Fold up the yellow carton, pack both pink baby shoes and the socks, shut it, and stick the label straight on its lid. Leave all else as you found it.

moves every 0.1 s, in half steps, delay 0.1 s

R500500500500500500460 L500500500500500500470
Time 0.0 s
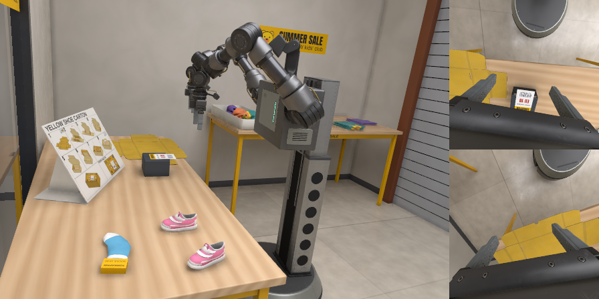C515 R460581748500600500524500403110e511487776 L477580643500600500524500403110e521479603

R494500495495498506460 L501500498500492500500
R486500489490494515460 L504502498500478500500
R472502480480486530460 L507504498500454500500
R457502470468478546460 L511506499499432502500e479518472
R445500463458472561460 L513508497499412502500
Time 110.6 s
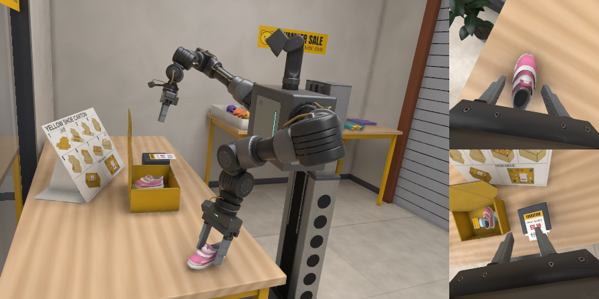C515 R438574621480595476471518594044e473506695 L503629456474595481441500580074e555535427

L500500500500500500460
L500500500500500500466
hold
L502494501
L500476500
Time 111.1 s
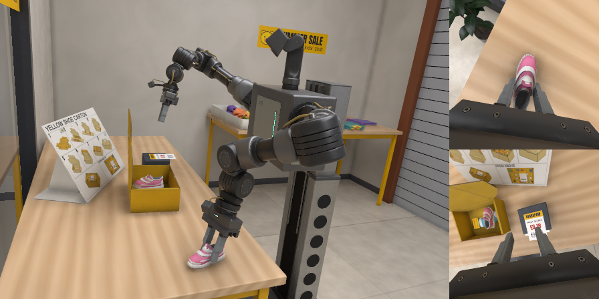C515 R438574621480595476471518594044e473506695 L503629456474595481440500580033e555535427

L500452500
L499428502
L502414501
L500424500500500500492
L500444500
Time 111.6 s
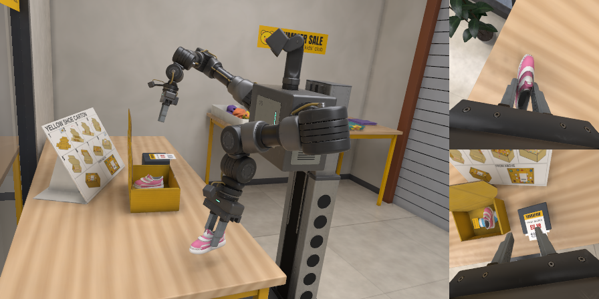C515 R438574621480595476471518594044e473506695 L503616456474595481441500580028e558528427

L500470500
L500488500
hold
hold
hold
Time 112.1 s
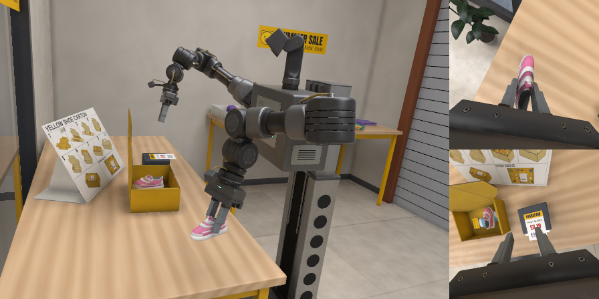C515 R438574621480595476471518594044e473506695 L503609456474595481441500580027e560525428

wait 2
L489482517
L478464536e458454523
L462450562500502500500e431422544
L450452583498506499500e409422558
L437468603500512500500e391440571
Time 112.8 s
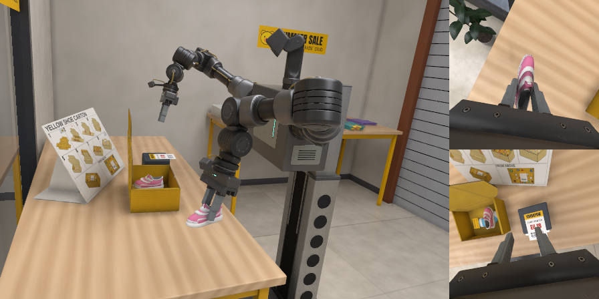C515 R438574621480595476471517594044e473506695 L498602464473595481441500581027e553517432

L431486611500514500500e385460579
L428496617502516501500e385472587
L428500617500516500500e392480592
L427500621502516501500e399490596
L429502620500516500500e409494599
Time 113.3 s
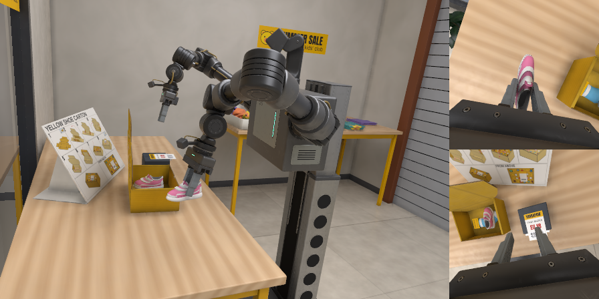C515 R438574621480595476471517594044e473506695 L480599492472595484452501588027e525506452

L429504620502516501500e418502601
L429506620502514501500e425506602
L427508619502514501500e433512605
L427508619500514500500e440514606
L430508615500512500500e448516605
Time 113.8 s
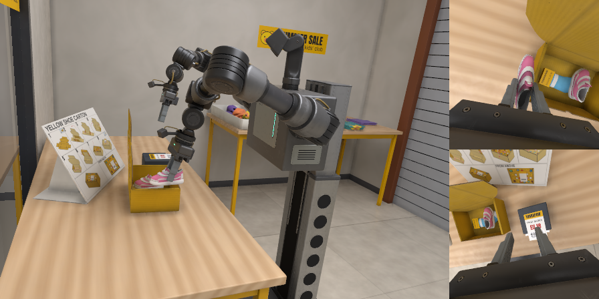C515 R438574621480595476471517594044e473506695 L462601521470595488463500593027e504506477

L436506608502512501500e459516598
L449504585502510501500
L466502558500506503500
L483500527
hold
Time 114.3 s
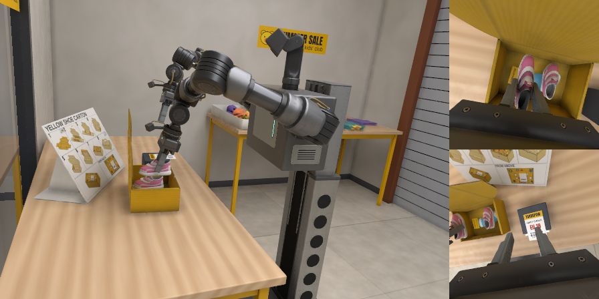C515 R438574622480595476471518594044e473506695 L449602543469595490470500596027e495510499

L498500499500502500500
hold
hold
hold
L501498498
hold
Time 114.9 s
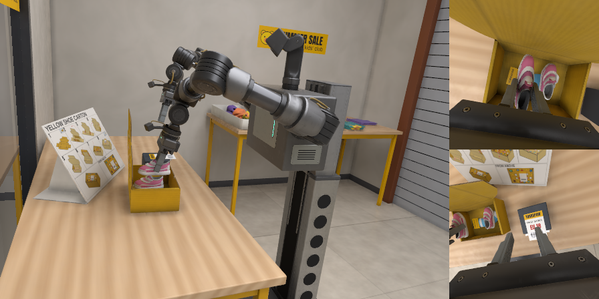C515 R438574622480595476471518594044e473506695 L449602543469595491471500596027e494510501

L503498497
hold
hold
hold
L498520499
L494544498
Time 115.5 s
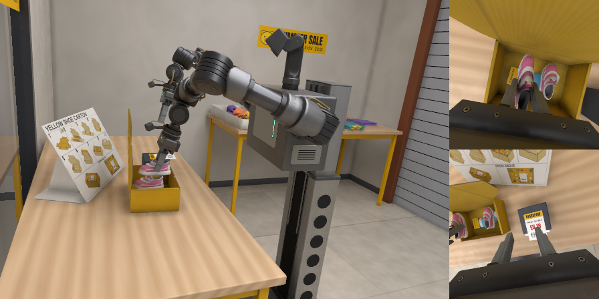C515 R438574621480595476471518594044e473506695 L449602543469595491471500596027e494510500

L491568498
L490574497
L493568497
L496556499
L498544499
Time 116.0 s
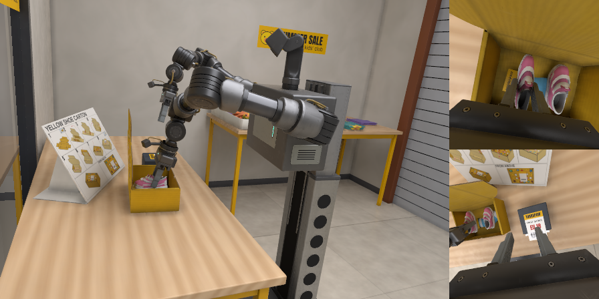C515 R438574621480595476471518594044e473506695 L447618542469595490471500596027e491521501

L500534500500498500535
L500520500
hold
hold
hold
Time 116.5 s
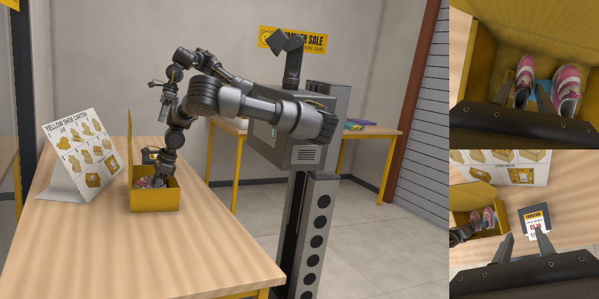C515 R438574621480595476471518594044e473506695 L447624542469595490470500595053e489527502

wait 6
L500500500
hold
hold
R492496494499488504500 L500472500
R480494486498474506500 L503440500e511454496
R469490478495456509500 L512410502e519428492
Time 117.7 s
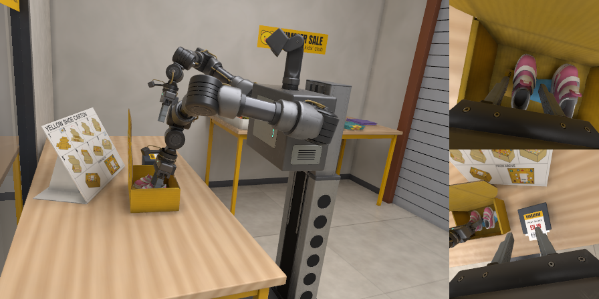C515 R437574621480595475468517593044e473506695 L447623542469595490470500596062e490526502

R461488471493442512500 L521396499502500501482e527418486
R457484468490436515500 L534392474506500499500
R456484469490436515500e490504490 L542398442510500498500
R457484468492434517500e487500481 L546404411514500499500
R458484466492434517500e483496473 L547410394517502498500
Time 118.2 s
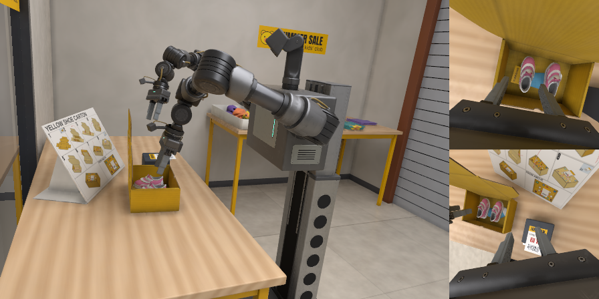C515 R428571615486591461428517568044e471509694 L453598538469595493471497596062e498507492

R457486468493434515500 L544412386517508498500
R457486470493436515500 L534416391516518500500
R457486470492434517500 L513428405511538506500
R459486472490434515500 L493446422507556511500
R460488473491436514500 L476462444504564514500
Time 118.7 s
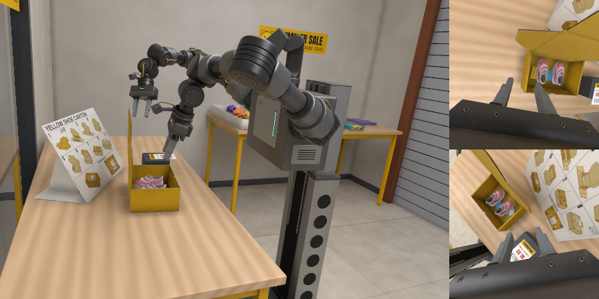C515 R417568607499587451402509517044e465507684 L462577512468594509484485597044e521500459

R460488476491442514500 L467474458501566514500e538516459
R470490480493454512500 L464480468499568517500e524514473
R480492489495468509500 L464482471498570519500e514512483
R491496495499484504500 L465484474499568517500e503512490
L466486475499568517500e494506501
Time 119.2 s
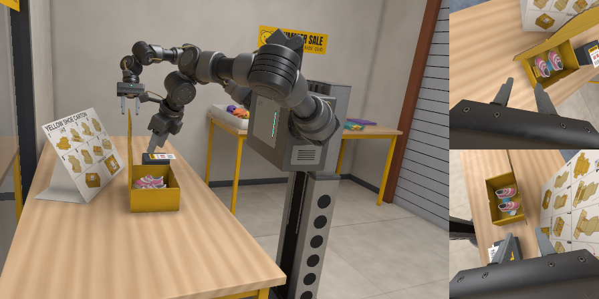C515 R409565602513585449404499473044e460503668 L454570502467590530541485590044e531503449

L466486475499568517500
L466484475498568519500
L466484475498566519500
L470486476499560517500
L477490481500548513500
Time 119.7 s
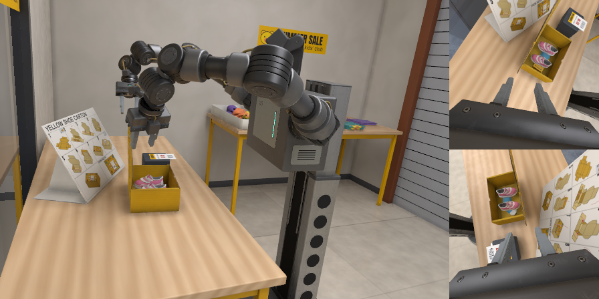C515 R409565601514585449404498471044e460503666 L446567495476586545585495553044e527504452

L484492487500534510500
L492496494
L498498496499506502500
L501500498
hold
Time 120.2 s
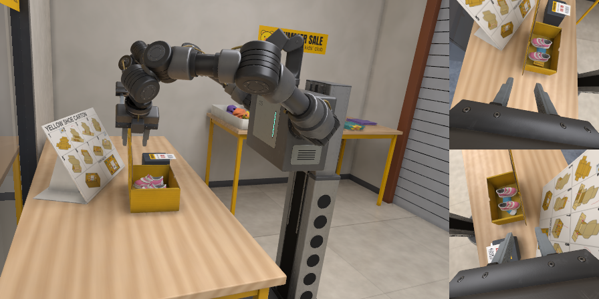C515 R409565601514585449404498471044e460503666 L442565492483585550596502529044e522502457

hold
hold
R504516483 L493518518
R508536465501500498494 L487536538501498498494
R510556449501498498500 L480556553
R508562445 L476562555
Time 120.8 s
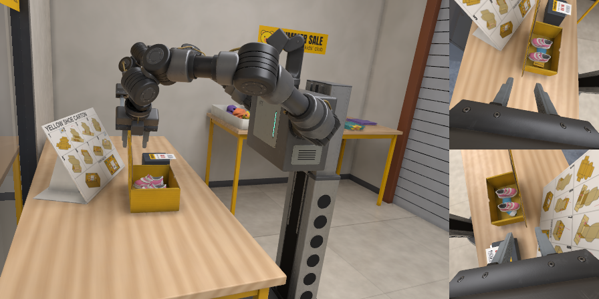C515 R410568598514585449404498471044e459505665 L441568495483585550596501530044e520504457

R510562449 L481562552
R510554459498500499500 L488554544500498500500
R511548468 L491546534
R509540474 L491540526500500500500
R505524484 L495524516
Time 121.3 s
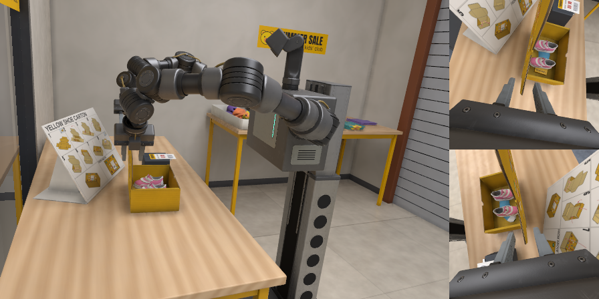C515 R412582587516585449405500470038e454513661 L437582507483585550595501531038e513513460

hold
hold
R502498501500500500462 L503498500500500500462
hold
hold
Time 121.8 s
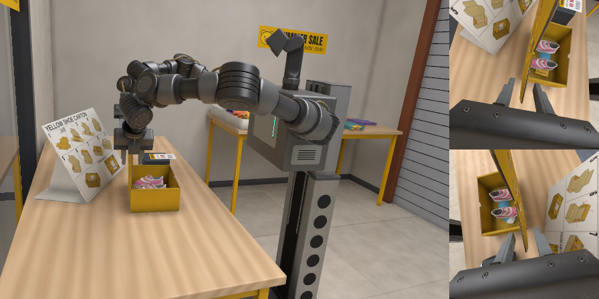C515 R413585585515585449405500470038e453515661 L436585509483585550595501530038e512514461

hold
hold
hold
hold
L500500500
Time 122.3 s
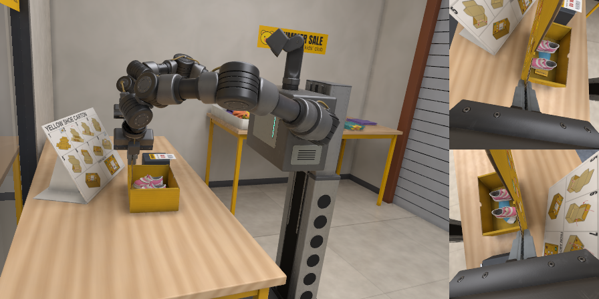C515 R412585585516585449405500470002e453515660 L436585509484585550595500530002e512514461

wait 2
R506500499500512500500 L503500503500488500500
R512498502500528500500 L509500505500472500500
R519500502499546502500 L515500510500454500500
R523500500499558502500e517510565 L520500514500442500500
R525500497500566500500 L520500516502434501500
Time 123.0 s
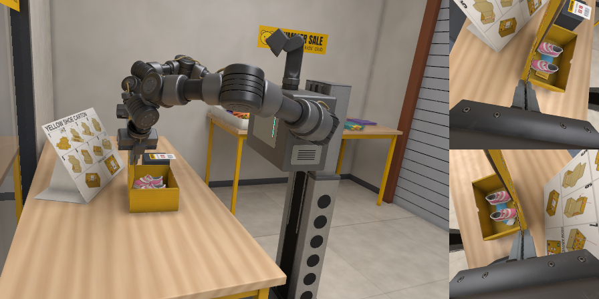C515 R414585585507585448401499487002e454517667 L437585510475585547589501546002e515515456

R525500495498570499500 L519500518500432500500e514492489
R525500492498570499500 L516500521501430498500e501480508
R524500489500570500500 L512500523501432498500
R524500486500570500500 L511500524501430498500
R521500484500570500500 L508500525501432498500
